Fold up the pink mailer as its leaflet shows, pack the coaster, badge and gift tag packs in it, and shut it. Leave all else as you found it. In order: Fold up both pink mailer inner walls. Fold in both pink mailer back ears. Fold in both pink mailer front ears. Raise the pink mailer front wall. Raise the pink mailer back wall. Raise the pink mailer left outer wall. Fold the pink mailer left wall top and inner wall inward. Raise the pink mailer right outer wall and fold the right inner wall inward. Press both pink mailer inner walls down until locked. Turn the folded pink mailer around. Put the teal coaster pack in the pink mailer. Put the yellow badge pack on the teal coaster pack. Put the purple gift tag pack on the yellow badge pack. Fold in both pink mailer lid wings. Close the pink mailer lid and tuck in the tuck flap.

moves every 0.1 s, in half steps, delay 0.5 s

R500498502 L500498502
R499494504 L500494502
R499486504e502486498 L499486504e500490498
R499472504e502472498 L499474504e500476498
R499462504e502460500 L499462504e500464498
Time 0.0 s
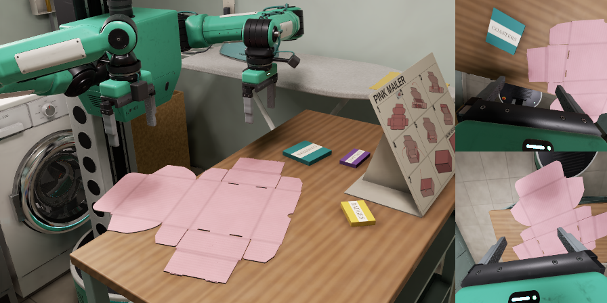C526 R444606488501600500553499585110e353569480 L516622551500600500446500416110e543580639

R497454504e504456501 L499454504e498458498
R500442502e504452501 L500442502e498452498
R500446502e504454499 L500446502e499456496
R500452502e504454499 L500452502e499458496
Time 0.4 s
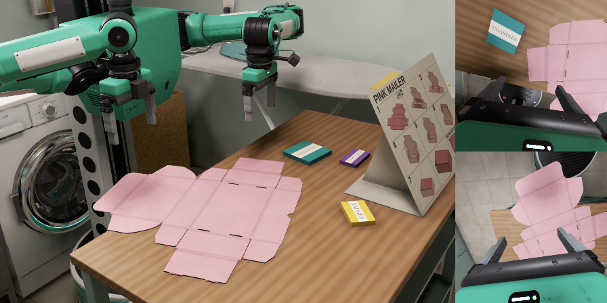C526 R444604488501600500553499585110e353566480 L516619551500600500446500416110e544577639

R500456502e502454498 L499456504e498458498
R499454504e502454498 L499456504e498458498
R499452504e504454499 L499452504e498456498
R499454504e502454500 L500454502e498458498
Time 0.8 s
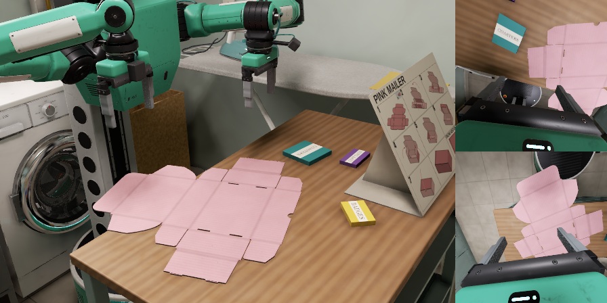C526 R444593488501600501553499585110e353556480 L516609551500600500447500416110e543567639

R499460504e502460500 L500460502e498464498
R500462502e502464498 L497466504e498468498
R500460502e504462499 L499462504e500464498
R499458504e502458498 L499460504e500462498
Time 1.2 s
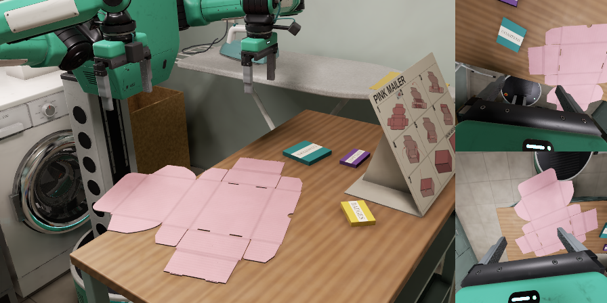C526 R444584488501600501553499585110e353547480 L516599551500600501446500416110e543558639

R497456504e502456498 L499454504e498458498
R497456504e502454498 L499454504e498458498
R499454504e502454498 L500454502e498458498
R499458504e502454498 L500462502e498460498
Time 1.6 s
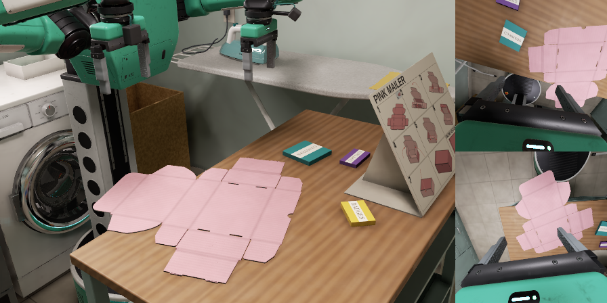C526 R444576488501600501553499585110e353539480 L516592551500600501446500416110e543550639

R500470502e502462498 L500470502e500468498
R500482502e502476498 L499482504e498482498
hold
hold
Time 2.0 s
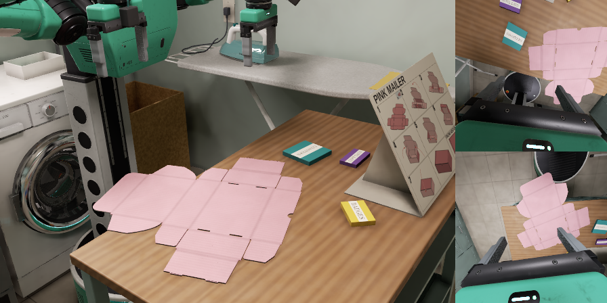C526 R444566488501600500553499585110e353530480 L516582551500600500446500416110e543540639

hold
hold
hold
B501496501
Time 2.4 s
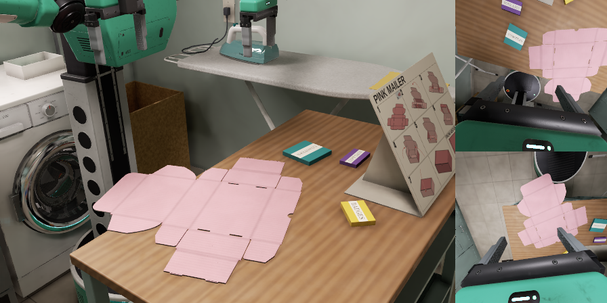C526 R444563488500600500553499585110e353525480 L516579551500600501446500416110e544536639

B502488502
B503479503
B505470504
B507462505
B508454506
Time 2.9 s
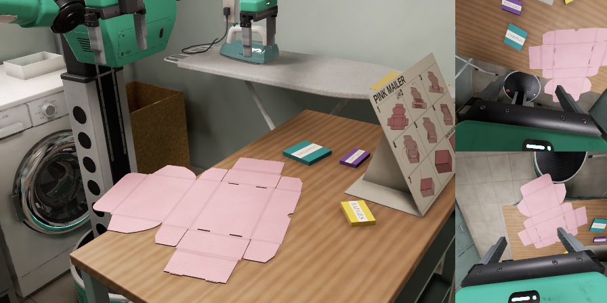C526 R444562488501600500553499585110e353525479 L516578551500600501446500416110e543536639

B508448507
B509443508
B511438508
B511435509
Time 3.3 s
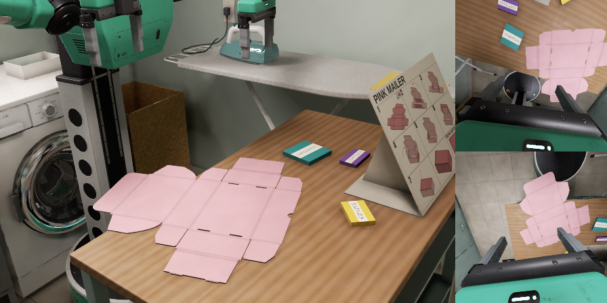C526 R442562480500600500552500585110e350525468 L513578543500600500447500415110e539536629

B511433509
B511432509
B512433509
B511436509
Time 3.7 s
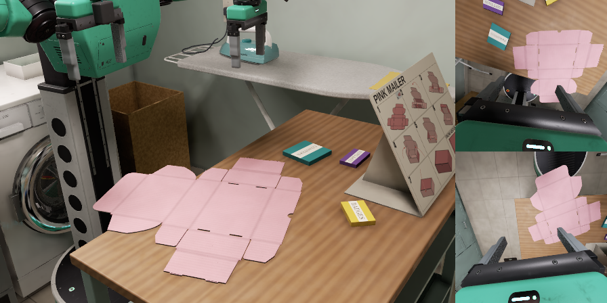C526 R436562459501600500550499586110e345525444 L506578524500600500449500414110e530536610

B510439509
B509445508
B509451507
B508458506
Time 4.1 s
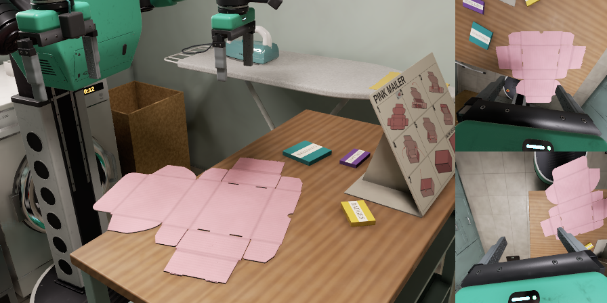C526 R430563433501600501548499588110e339525416 L498578499500600501451500413110e519536587

B506464505
B504473503
B503482502
hold
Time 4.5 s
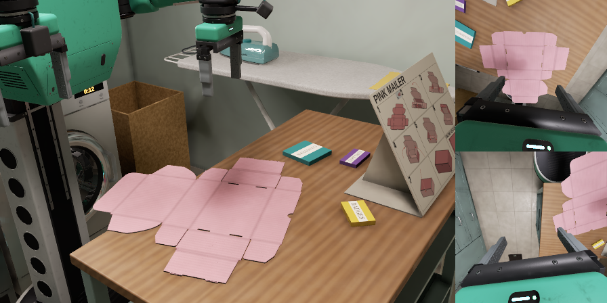C526 R426563410501600501546499589110e335524392 L492578478500600501454501411110e512536567

hold
L501498506
hold
hold
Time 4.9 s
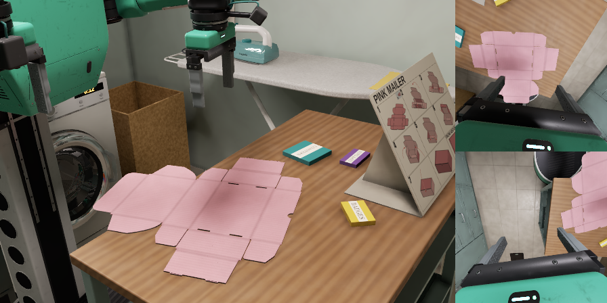C526 R423563397501600501545499589110e334524380 L489578466500600501455501411110e508536557

hold
R499498504
R506500513502500498500 L501498506
R514504521507500497500
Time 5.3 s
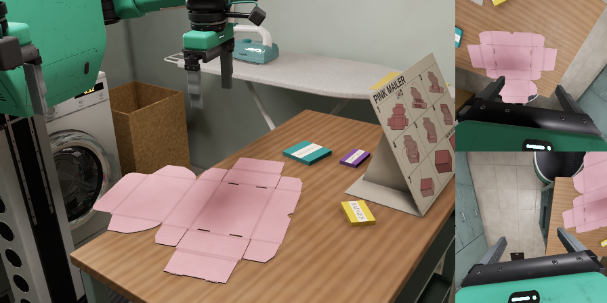C526 R424562398500600500545500589110e334524380 L489578467500600500455500411110e508536557

R521510527511498496500
R528514534516498493500
R536518544522500492500
R543520553526502491500
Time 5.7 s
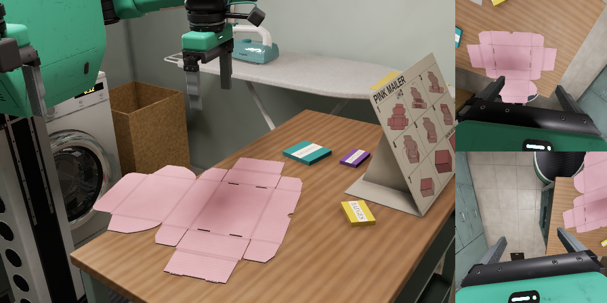C526 R423563397501600501545499589110e334525380 L489578466500600501455500411110e508536557

R551520563531504490500e527488497
R556520570535506489500
R563518576539510487500
R570518579543514488500e544500494
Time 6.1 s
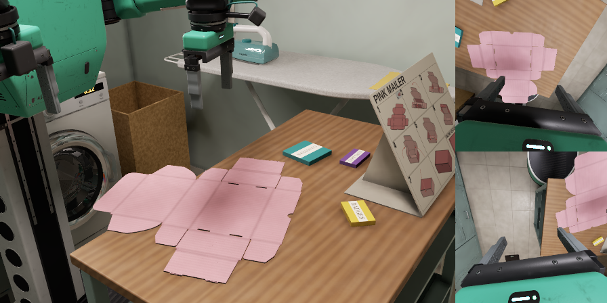C526 R429565403504599510544489589110e337524379 L489578466500600500455500411110e508536557

R574516580545520488500e546500495
R581516583549526489500e550506494
R587514578551530490500e554512494
R592514569551536492500e556518495
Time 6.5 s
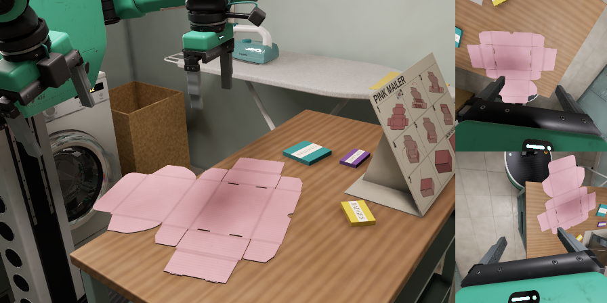C526 R440570416512594533545466582110e344523378 L489578466500600500455500411110e508536557

R598518560552542496500e560522496
R601524548551550500500e564524498
R602530532550556504500e560532497
R606526519550562506500e563538500
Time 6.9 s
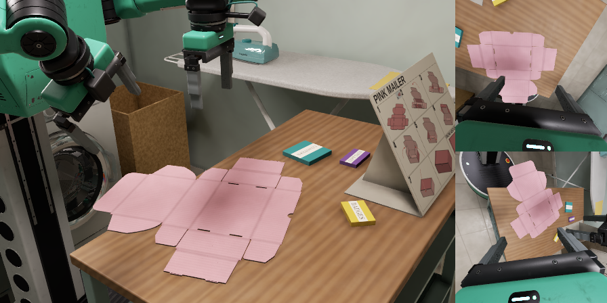C526 R457574432526577558552438559110e354523377 L489578466500600500455500411110e508536557

R607506503553568508500e555542501
R606488488557574511500e549544501
R598492470558576516500e544546503
R583512459555576523500
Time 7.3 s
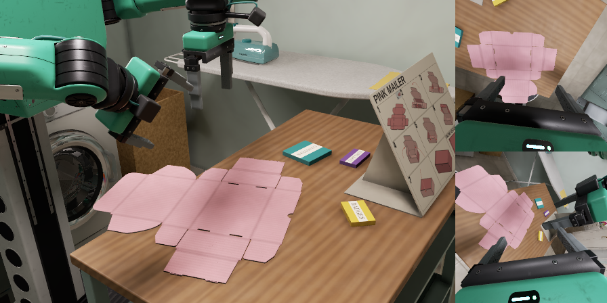C526 R478579443548552570563423514110e367528377 L489578466500600500455500411110e508536557

R565540452551574532500
R542562451547572540500e539550508
R519584457544570547500e535556507
R497602465541566553500e535552509
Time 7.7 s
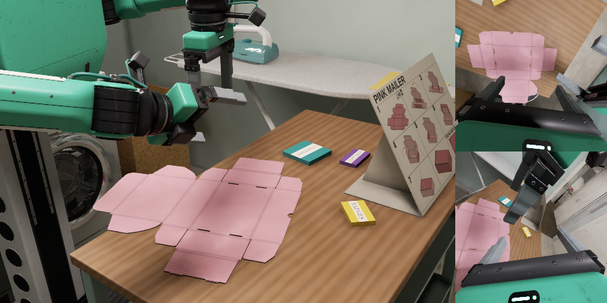C526 R500580442577531556560435454110e377536377 L489578466500600500455500411110e508536557

R481600472532558553500e533546510
R470594478524550556500e536536513
R462578484515544556500e534528513
R452568495512536553500e530526512
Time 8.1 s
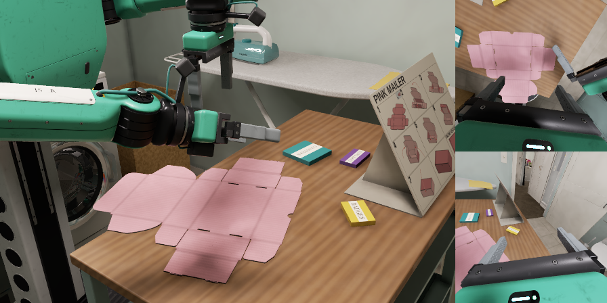C526 R512591431590538523534473410110e384545378 L489579466500600500455500411110e507536557

R444560505512528553500e526524511
R440550515512522551500e528526514
R439540521511518549500e526524513
R440530525512512545500e524522513
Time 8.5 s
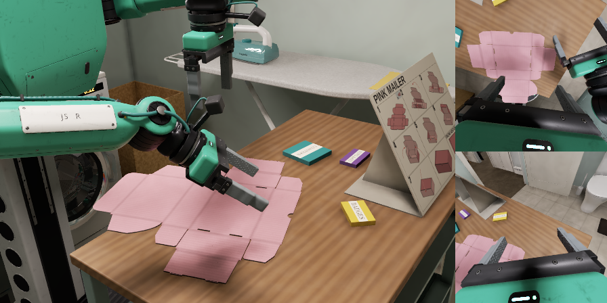C526 R508611425573568500499502400110e390553380 L489578466500600500455500411110e508536557

R444522526510508541500e517520509
R448514524509506536500e517518509
R455508524508504530500e515516509
R464504519505502525500e515514509
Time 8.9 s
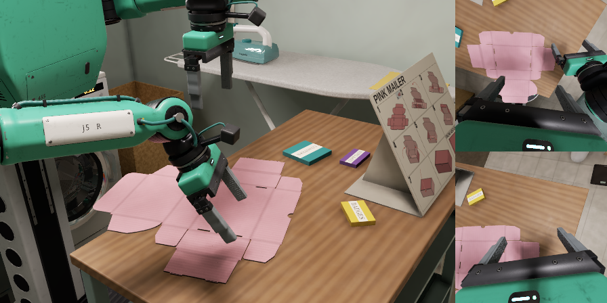C526 R496624426542591497478507403110e395558382 L489578466500600500455500411110e507536557

R470502517504502519500
R479500512504502513500
R490498508503500507500
hold
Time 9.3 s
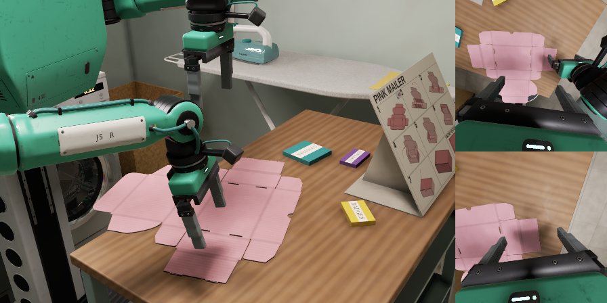C526 R485629431515599502470507405110e397562384 L489578466500600500455500411110e507536557

hold
R498498502
hold
hold
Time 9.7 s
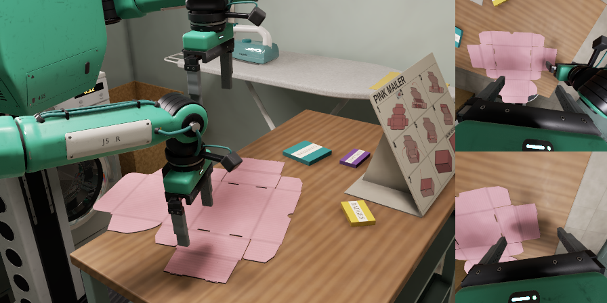C526 R479629434503600506468506406110e398563385 L489578466500600500455500411110e507536557

L501498504500502500500
L503500507500504500500
L506504511498510500500
L511508514498514500500
L515510517498520502500
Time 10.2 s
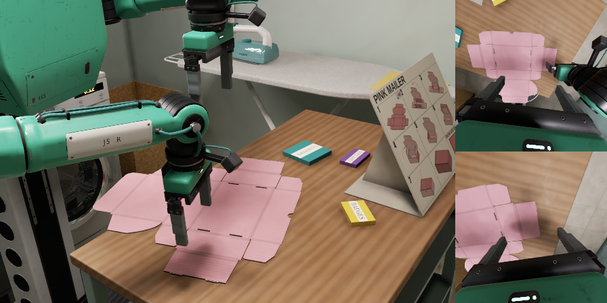C526 R479629434502600506468507405110e398563385 L489578466500600500455500411110e508536557

L517512520498524502500
L520516524498528502500
L525518529498532500500e508512530
L528520534498536500500e508510532
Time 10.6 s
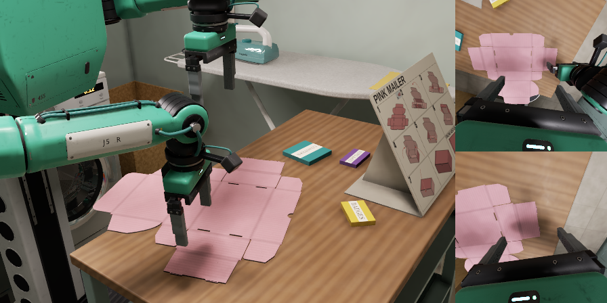C526 R479629434502600506468507405110e398563385 L491579468500600500449500414110e508537559

L530524536498540500500e509518538
L529528540498544500500e508524540
L530528543496546499500e508522544
L532530547496550499500e506520550
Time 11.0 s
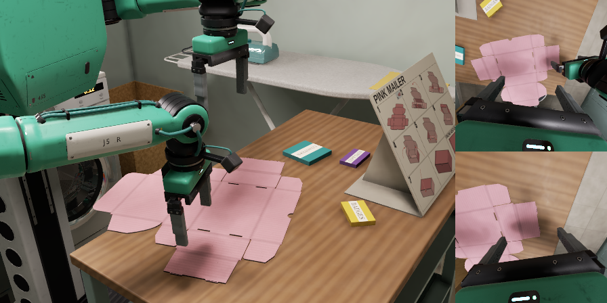C526 R479629434502600506468507405110e398563385 L495583472499600498433498426110e510540565

L533532551496554499500
L532536555496556499500
L530534557496558497500
L529536559496560497500
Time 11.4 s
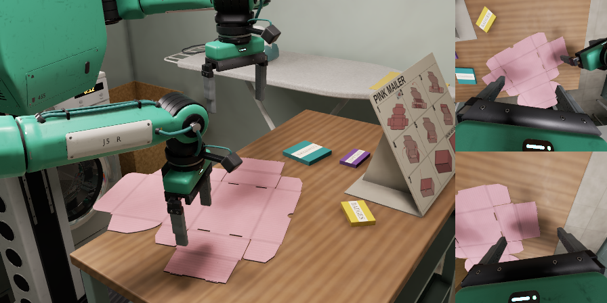C526 R479629434502600506468507405110e398563385 L502589480498600497413497451110e512543574

L527538560496560497500e497518556
L526540564497562495500
L522538565497564495500
L519538567499562496500
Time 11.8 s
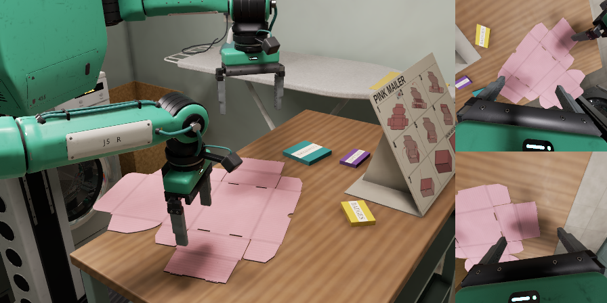C526 R479629434502600506468507405110e398563384 L509596490497600495401497490110e513548587

L515538568499562496500
L513538568497562495500
L511536567497562495500
L509534567499562496500
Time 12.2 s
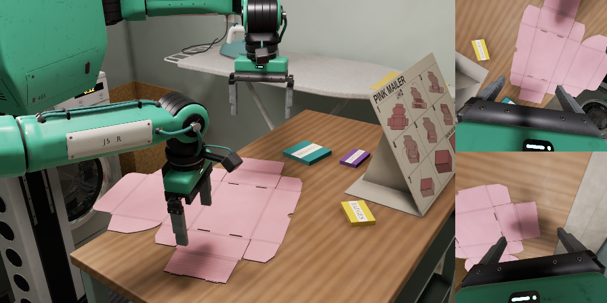C526 R479629434502600506468507405110e398563385 L515605503497600493406500535110e512553600

L505534566499560496500
L504530562499556496500
L503528560499554496500
L499526557499552496500
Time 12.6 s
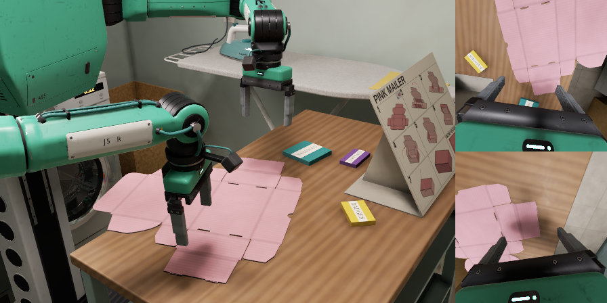C526 R479629434502600506468507405110e398563385 L519613517497600493431503572110e508556614

L497524555499550496500
L496522550501546496500
L495520546501542496500
L494516542501538496500
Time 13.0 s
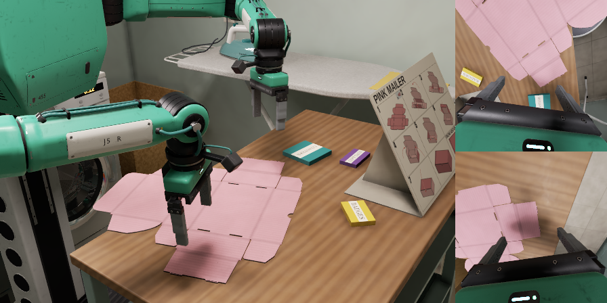C526 R479629434502600506468507405110e398563385 L520620531497600493467506594110e504559626

L494514540500534498500
L493512533500530498500
L495510527500526498500
L496506522500520498500
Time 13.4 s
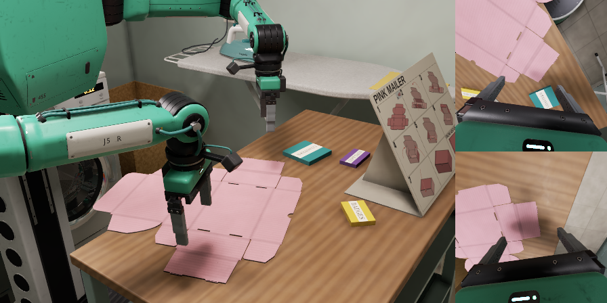C526 R479629434502600506468507405110e398563385 L520625541498600493501507600110e499559635

L497504518500514498500
L496502511500510500500
L495500505500506500500
L498500502
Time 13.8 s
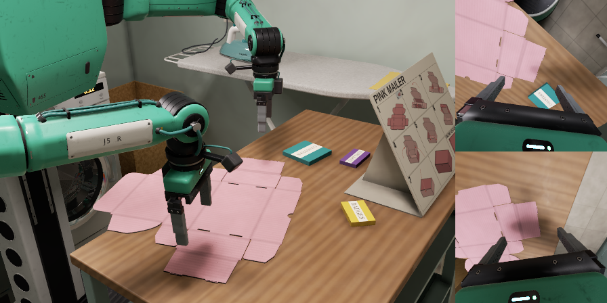C526 R479629434502600506468506405110e398563385 L519628549498600494524506597110e496560641

hold
L498498502
hold
hold
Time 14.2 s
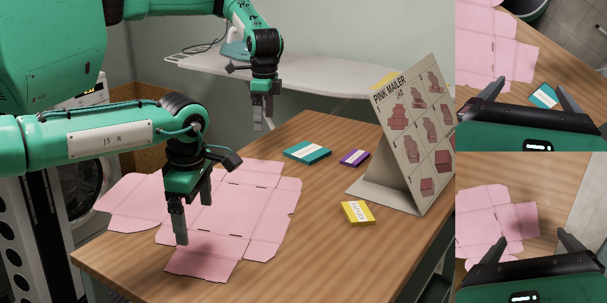C526 R479629434502600506468506405110e398563385 L519629551498600494532506595110e494559643

hold
L496496499
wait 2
R498504500500500500460 L496504499500500500460
R496534497500500500460 L494534501500500500460
R493568495500500500460 L494566501500500500460
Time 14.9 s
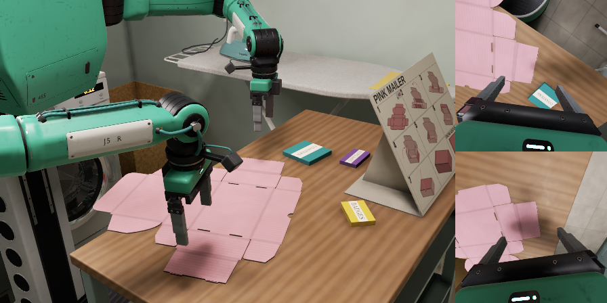C526 R479629434502600506468506405110e398563385 L519629551498600494532506595110e494559643

R491588494 L494584501500502500460
R491588494 L492586500500502500472
R493586496500502498460 L492584500
R494584497500502498464 L492582500
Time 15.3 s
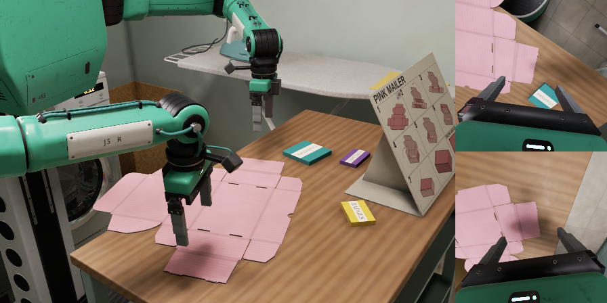C526 R479632434502600506468506405110e398564385 L518632551498600494532506595087e494560643

R496564499 L494562499
R498538500 L498536500
R498514500e507500504 L500514500
R498514500500500500500e507500504 L498512500
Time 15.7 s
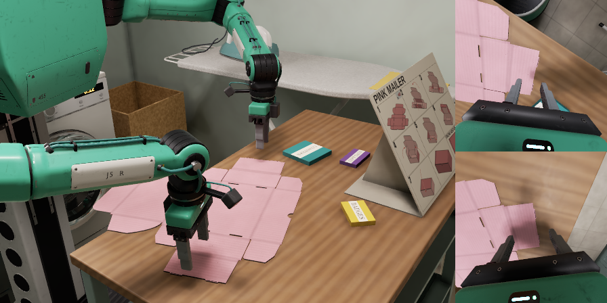C526 R478651433502600506468507406057e397573386 L517650551497600494533506594040e494567641

Re504506503
hold
R498512502502500500508 L498512498500500500508
R502508513 L494506487
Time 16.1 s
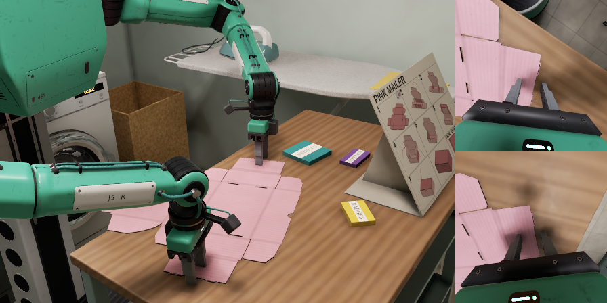C526 R477659433503600506468506406040e398577388 L516658551498600494533506594040e495571639

R504504521500500500500 L489502473e512502478
R507502528 L486502467
R507502526 L489500473500500500500
R502498519498500502500 L493496484502500498500
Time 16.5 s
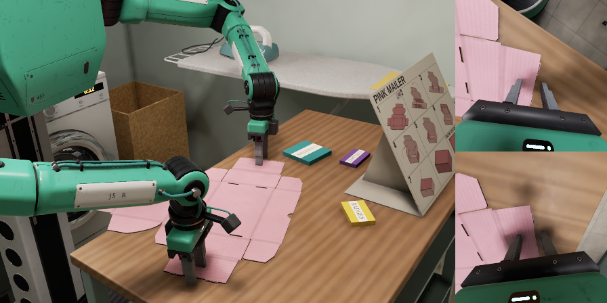C526 R477659433502600505468506406048e399577388 L516658551498600495533506594046e495571639

R501492515494500501500 L494490491507500497500
R501486516491500502500 L494486491511500496500
R501482515487500504500 L494480489513500494500
R501478516483498505500 L493476484515500495500
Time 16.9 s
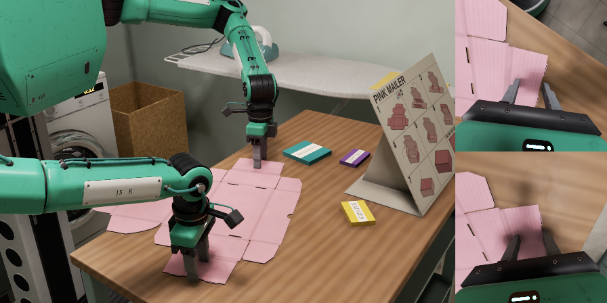C526 R479659436501600504467504406048e401577389 L515658547498600496532504594049e497571635

R503476517482498507500 L493474482518502493500
R504476519482500507500 L491478482520502494500
R504480521480500506500 L492478480520500494500
R506482524480500506500 L490480478518500493500
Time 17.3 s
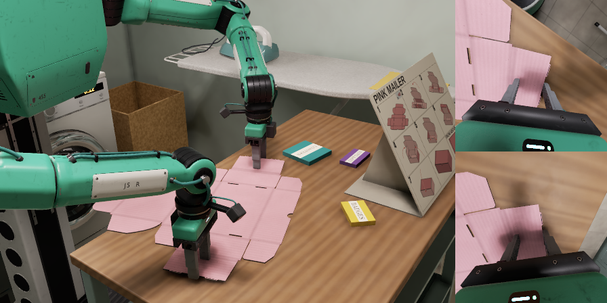C526 R479657437498600495467495406050e405575391 L515656547502600505532495595050e499571631

R504484521485498505500 L492484480513502494500
R498494502507498497500 L498494500493502503500
R492506480529500489500 L506508522472500509500
R487518473539500487500 L506518530461500513500
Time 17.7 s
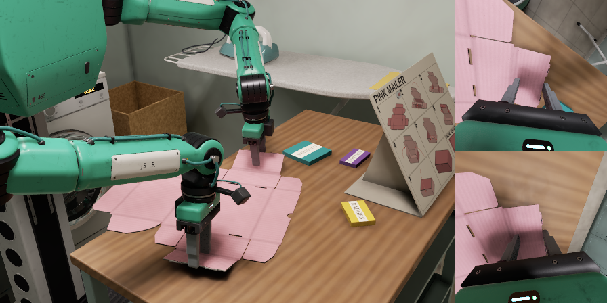C526 R479653438493598479468478408050e413572395 L514652545507597521531477592050e503570622

R490524478540500485500 L505524525461500513500
R494528489539500487500 L502528513461500513500
R500526498537500487500 L500526500463500511500
R504514513522500492500 L496514487476500506500
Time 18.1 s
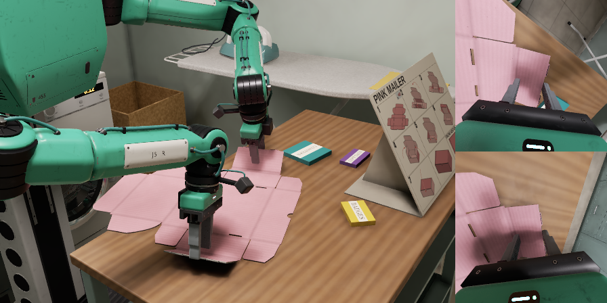C526 R479652438493598480468479408048e412572394 L515651546507598520532479592049e503570624

R504504521 L492502480494500501500
R504490523487500504500e538490516 L490490480513500496500
R504482519474500509500 L490480480526500493500e534496443
R508472524469500510500 L489472473531500490500
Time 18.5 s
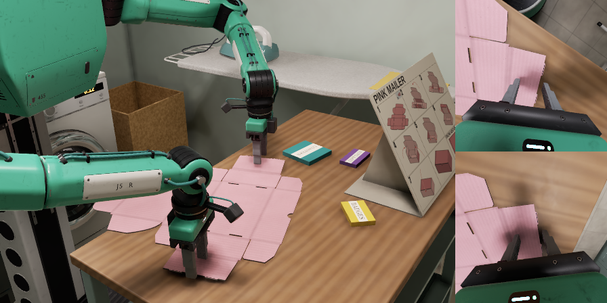C526 R478657435502600508468508406048e398577388 L515656549497600492533508594048e495571638

R508472530474498507500 L488472469526500491500
R509474538483498505500 L485474460515502495500
R511480547493498503500 L483478454507502497500
R515488558506498499500 L479488443494502501506
